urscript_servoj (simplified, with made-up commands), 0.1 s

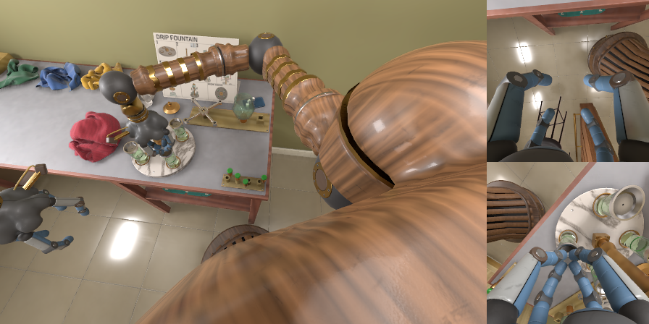R joints 25 80 -91 109 -100 92 -56, 585 19 1003, 0 0 -100, 76 -65 0, 11, tips 0 -15 178, 15 0 179, 0 15 179, -15 0 178. L joints 81 92 -96 137 -93 84 -34, 460 360 1049, 0 0 -100, 0 -100 0, 90, tips 0 55 179, 55 0 179, 0 -55 179, -55 0 179. Torso joints 384. Base. Camera 90 -33 1609, 39 -26 -88, -55 -83 0
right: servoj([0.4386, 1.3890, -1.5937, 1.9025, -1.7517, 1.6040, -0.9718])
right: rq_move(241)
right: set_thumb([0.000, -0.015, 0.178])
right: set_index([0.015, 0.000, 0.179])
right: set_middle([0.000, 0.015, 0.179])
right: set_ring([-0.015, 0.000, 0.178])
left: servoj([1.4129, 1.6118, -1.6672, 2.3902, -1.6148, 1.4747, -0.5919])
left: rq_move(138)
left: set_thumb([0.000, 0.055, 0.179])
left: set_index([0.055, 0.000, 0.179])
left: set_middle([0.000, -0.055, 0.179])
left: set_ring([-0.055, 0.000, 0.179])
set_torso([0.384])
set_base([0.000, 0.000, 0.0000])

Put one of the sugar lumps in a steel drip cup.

right: servoj([0.4380, 1.3868, -1.5969, 1.9001, -1.7546, 1.6017, -0.9731])
right: rq_move(255)
right: set_thumb([0.000, -0.009, 0.175])
right: set_index([0.007, 0.000, 0.173])
right: set_middle([0.000, 0.007, 0.174])
right: set_ring([-0.007, 0.000, 0.174])
left: set_index([0.054, 0.000, 0.179])
left: set_middle([0.000, -0.054, 0.179])
left: set_ring([-0.054, 0.000, 0.179])
set_base([0.000, 0.000, 0.0001])
